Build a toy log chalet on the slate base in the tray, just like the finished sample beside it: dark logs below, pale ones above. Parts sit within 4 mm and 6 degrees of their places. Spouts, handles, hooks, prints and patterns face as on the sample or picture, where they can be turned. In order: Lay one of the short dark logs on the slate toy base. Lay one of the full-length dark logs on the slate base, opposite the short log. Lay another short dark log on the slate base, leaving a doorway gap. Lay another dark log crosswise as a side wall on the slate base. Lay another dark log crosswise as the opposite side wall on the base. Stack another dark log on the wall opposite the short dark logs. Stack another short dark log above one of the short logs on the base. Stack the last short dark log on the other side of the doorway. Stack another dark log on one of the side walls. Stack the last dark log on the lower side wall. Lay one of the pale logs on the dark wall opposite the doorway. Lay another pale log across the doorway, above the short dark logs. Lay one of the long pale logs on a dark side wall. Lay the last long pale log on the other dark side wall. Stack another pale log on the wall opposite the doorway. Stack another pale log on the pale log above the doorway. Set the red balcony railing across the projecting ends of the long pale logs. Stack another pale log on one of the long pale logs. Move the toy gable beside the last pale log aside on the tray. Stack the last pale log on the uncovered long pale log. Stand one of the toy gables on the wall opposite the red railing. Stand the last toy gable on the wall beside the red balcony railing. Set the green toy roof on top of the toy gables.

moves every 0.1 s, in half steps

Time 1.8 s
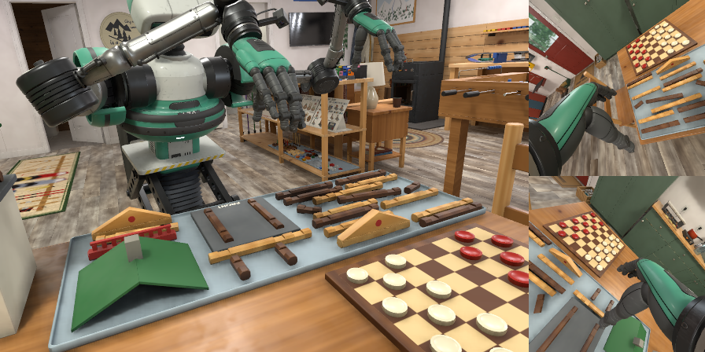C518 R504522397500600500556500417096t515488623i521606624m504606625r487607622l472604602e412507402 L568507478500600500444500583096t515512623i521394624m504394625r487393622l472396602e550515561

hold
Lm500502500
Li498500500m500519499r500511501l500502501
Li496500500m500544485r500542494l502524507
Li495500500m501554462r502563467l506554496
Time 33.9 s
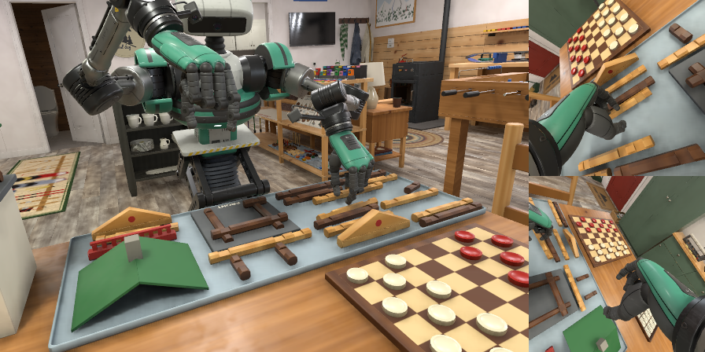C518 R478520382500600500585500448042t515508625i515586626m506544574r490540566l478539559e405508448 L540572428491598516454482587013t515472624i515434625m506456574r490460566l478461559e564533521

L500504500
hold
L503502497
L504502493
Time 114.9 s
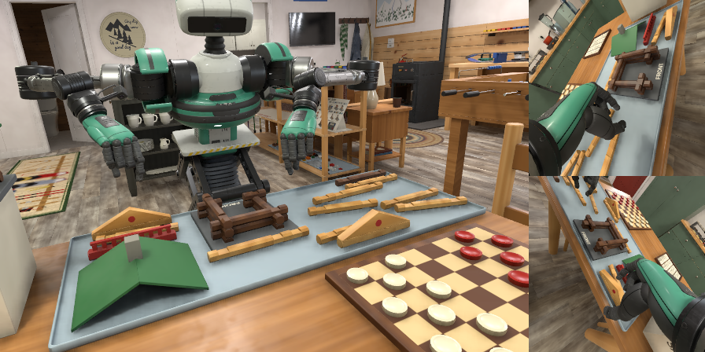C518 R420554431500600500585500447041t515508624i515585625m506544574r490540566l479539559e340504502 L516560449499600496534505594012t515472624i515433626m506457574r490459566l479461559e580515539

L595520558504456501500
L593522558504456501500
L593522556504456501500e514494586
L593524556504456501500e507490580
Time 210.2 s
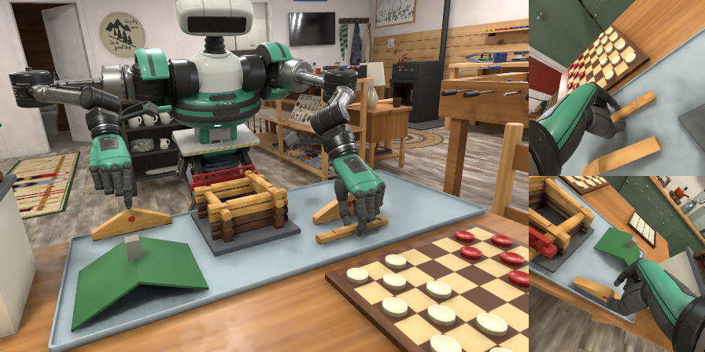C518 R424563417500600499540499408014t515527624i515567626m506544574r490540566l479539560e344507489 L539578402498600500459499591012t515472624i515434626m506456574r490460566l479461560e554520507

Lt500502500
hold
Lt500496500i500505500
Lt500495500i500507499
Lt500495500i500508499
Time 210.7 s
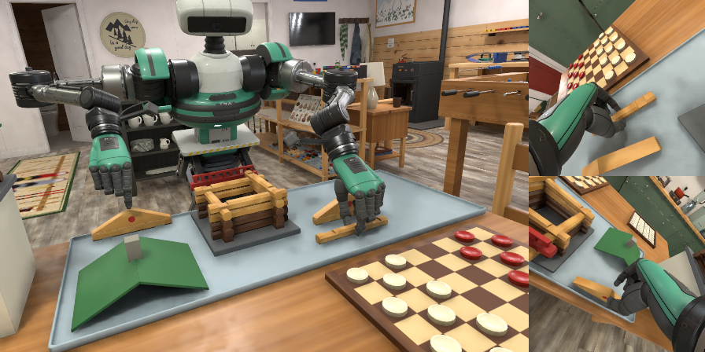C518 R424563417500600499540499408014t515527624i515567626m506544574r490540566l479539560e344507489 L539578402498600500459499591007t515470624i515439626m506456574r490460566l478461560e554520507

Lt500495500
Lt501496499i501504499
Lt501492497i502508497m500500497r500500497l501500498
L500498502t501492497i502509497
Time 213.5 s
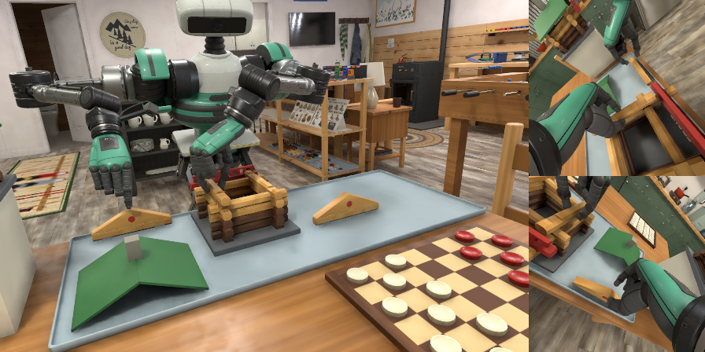C518 R424563417500600499540499408014t515527624i515567626m506544574r490540566l479539560e344508489 L471556413496600500591504541006t515469624i516441625m507455562r490457556l478459551e531517495

hold
hold
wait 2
R500508500500500502500 L500504502500498498500
R500518500 L500506502e502492500
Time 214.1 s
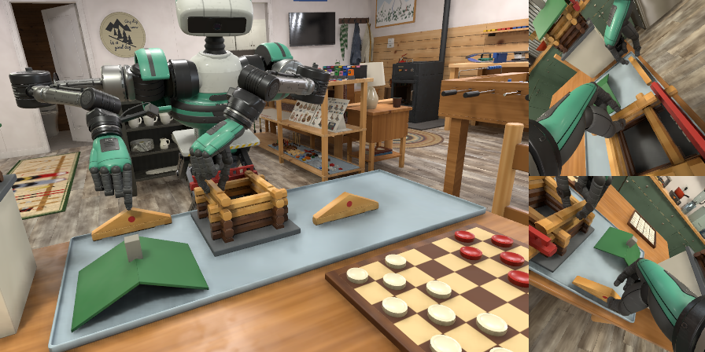C518 R424564417499600499540500408014t515527624i515567626m506544574r490540566l479539560e344508489 L470557413497600500591503542006t515469624i516441625m507455562r490457556l478459551e531517495

R500526500 L500508500500498498500e502490500
R500528500 L500506500e500494498
R500524500 L498508501e502496500
R500516500 L500506500e502492500
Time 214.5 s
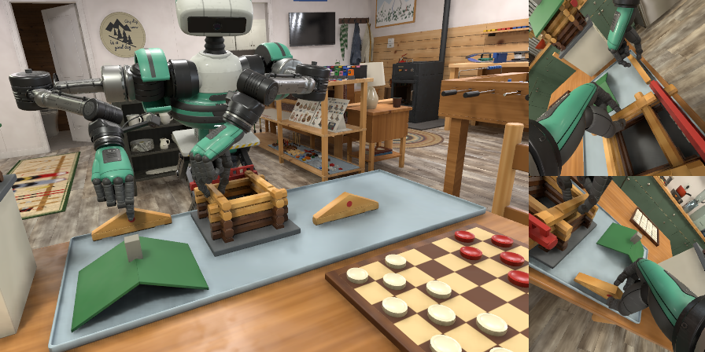C518 R424570417499600499540500408014t515527624i515567626m506544574r490540566l479539560e345509488 L470559413497600500591502542006t515469624i516441625m507455562r490457556l478459551e531515495

R500512502 Le502492500
R500508502
L500500502
R500500500
hold
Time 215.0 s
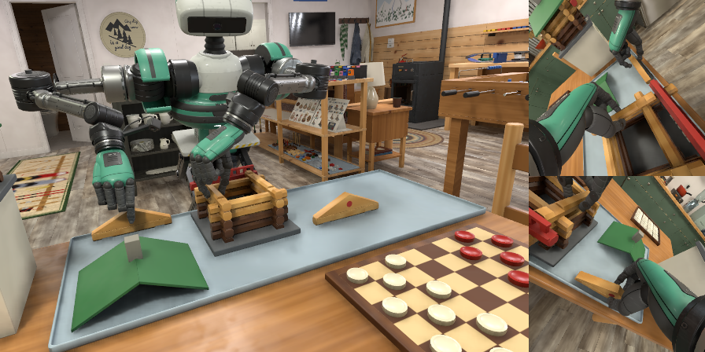C518 R424571417499600499540500408014t515527624i515567626m506544574r490540566l479539560e345509488 L470559413497600500591502542006t515469624i516440626m507455562r490457556l478459551e532514495

hold
Rt500505500i501494500 L500500500t501495499i501504499
Lt500501500i500501500
Rt500505500i501494500 Li500499500
Rt500504500i501494500 Lt500502500i500499500
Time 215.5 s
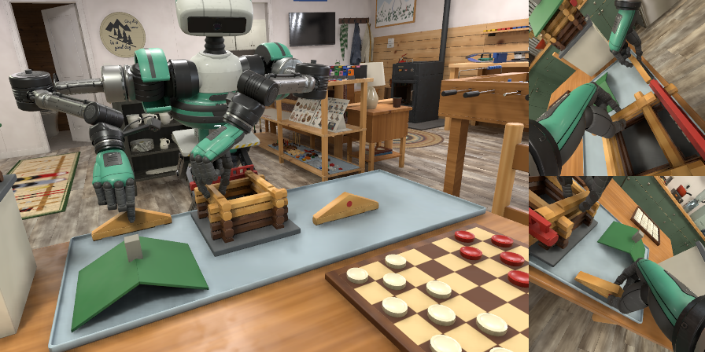C518 R424571417499600499540500408007t515531624i516562626m506544574r490540566l479539560e345509488 L470559413497600500591502542008t515470624i516439626m507455562r490457556l478459551e532514495

Rt500501499i500497499 Lt500502500i500498500
Rt500506498i500493497m500500498r500500498l500501498 Lt500503500i499497500
Rt501509497i501492497m500500497r500500497l500500497 Lt500503500i499494500m500501504r500501504l500500502
Rm500500497l501500497 Lt500501500l500501503
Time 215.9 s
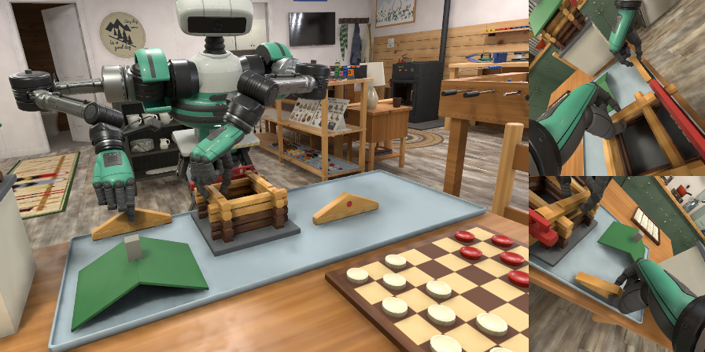C518 R424572417499600499540500408006t515531624i516560625m506544573r490540565l479539559e345509488 L470559413497600500591502542012t515473624i515437626m507455563r490457556l478459551e532514495

Rm500500497r500500497l501500497 Lm500501508r500503504l501502506
Rm500500497r500500497 Lm500500505r500501505l500501504
Rm500500497r500500497l500500498 Lm500499504r500501505l500500503
Rm500500497r500500497l500500498 Lm499500502r500500504l500500502
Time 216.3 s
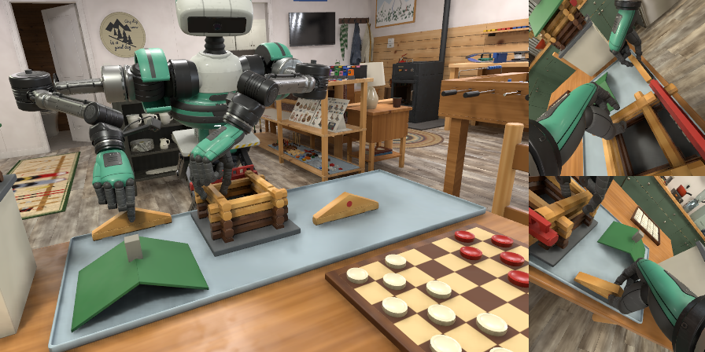C518 R424572417499600499540500408005t515532624i516560625m506544569r491540561l479539555e345509488 L470559413497600500591502542014t515473624i515432626m507456571r490460563l478461557e532514495

L501490502m499500502
Rm500500497r500501497l500501498 L505476503500498500500m500500502l500500502
L524464510500490500500m500500502r500500501
Rm500500497r499501498 L550456523500478500500e570470525
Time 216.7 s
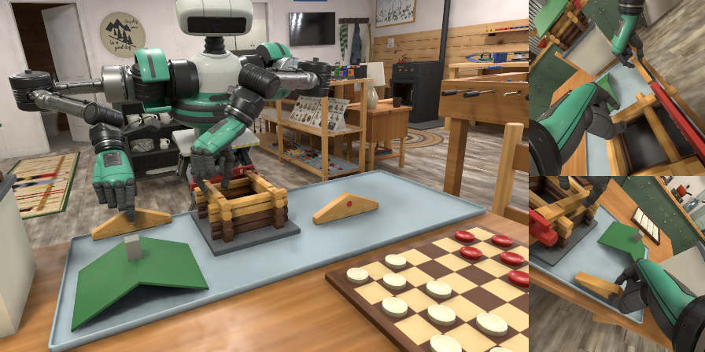C518 R424572417500600499540500408005t515532624i516560625m507544565r491541557l479540552e345509488 L472555414498600500589502545014t515473624i515432626m506456573r490460566l478461559e535513496

Rr499501499l500501499 L576458535500468500500m500500501l501500500e597466542
L596468544502460500500m500500501e606472557
R500492500m500501499r500502499l500501499 L606482548502456500500e603478568
R500476500 L607490549500454500500e591480574
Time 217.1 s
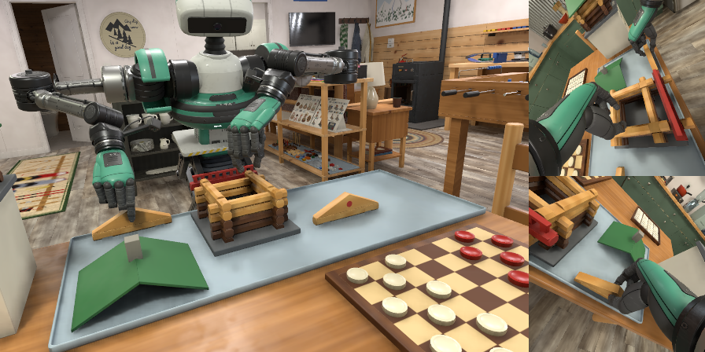C518 R424571417499600499540500408006t515532624i516560625m507544563r490542556l478541551e345509488 L492548422498600500573502568014t515473624i515432626m506456574r490460566l479461559e557506508

R504450499 L606498548502454500500e579484579
R513420499 L606502548502456500500e567488578
R536404494 L606508548502456499500e559492578
R569404488 L604512548502456499500e551496578
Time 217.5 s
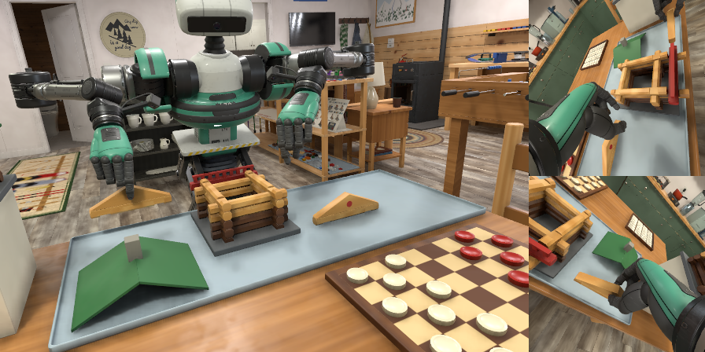C518 R426559416500600499540499408006t515532624i516560625m507545563r490543556l478542551e346509486 L512548431498600499550502587014t515473624i515432626m506456574r490460566l479461559e573504526

R597420482 L593514541500460498500e539500569
R616442479 L576514533500468498500e527502556
R627466478e603522400 L554516523502478500500e517502539
R631484476e610514412 L534514514502486500500
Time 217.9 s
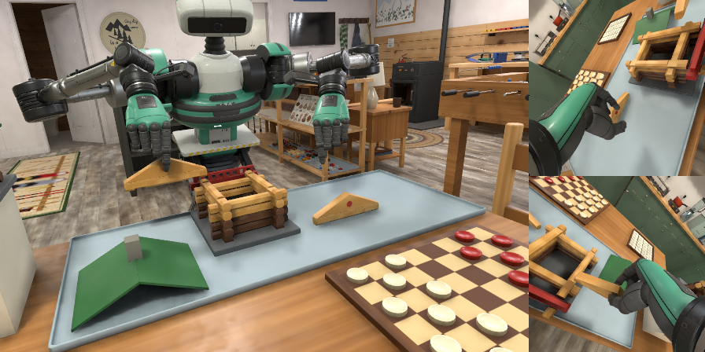C518 R448544413500600500540500408006t515532624i516560625m507545563r490543556l478542551e364515464 L531552440499600499524501597014t515473624i515432626m506456574r490460566l479461559e579504538

R629496476 L517508508500492498500
R626510479 L505506505
R614516480 L502500500500500500500
R594520484
